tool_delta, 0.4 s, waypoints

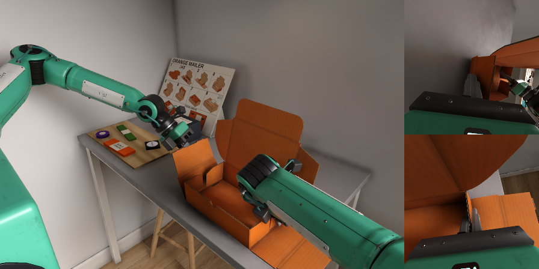R 178 503 533, 34 87 35, 69 3 -73, 3. L -28 440 724, 63 76 -18, 54 -59 -60, 0. Base. Camera 525, -1 44 90, 100 2 0

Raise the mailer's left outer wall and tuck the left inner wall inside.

R494502510498500499497 L511540496519511508512 B500499501
